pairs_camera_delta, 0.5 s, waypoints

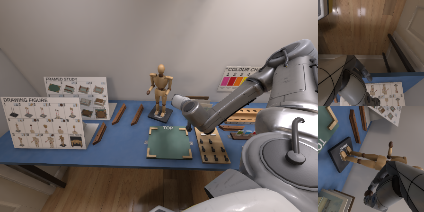R 142 -21 674, 50 -11 86, -83 -37 43, 5, tips 16 37 134, 17 68 135, 7 48 68, -11 46 60. L -578 350 373, -59 -59 55, -19 -57 -80, 28, tips 14 -20 135, 16 -82 136, 7 -47 80, -11 -44 71. Base. Head -28 42. Camera 647, 0 -74 -67

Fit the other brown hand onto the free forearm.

R: position x=-73 y=+2 z=-18 rotation rx=+19.4 ry=+5.3 rz=-3.0 grip=-5 thumb thumb_x=+1 thumb_y=+11 thumb_z=-3 index index_x=+2 index_y=-11 index_z=-3 middle middle_x=+0 middle_y=+0 middle_z=+0 ring ring_x=+0 ring_y=+0 ring_z=+0 | L: position x=-1 y=+0 z=+0 grip=+1 thumb thumb_x=+0 thumb_y=+0 thumb_z=+0 index index_x=+0 index_y=+0 index_z=+0 middle middle_x=+0 middle_y=+0 middle_z=+0 ring ring_x=+0 ring_y=+0 ring_z=+0 | head pan=+0.1 tilt=+0.0
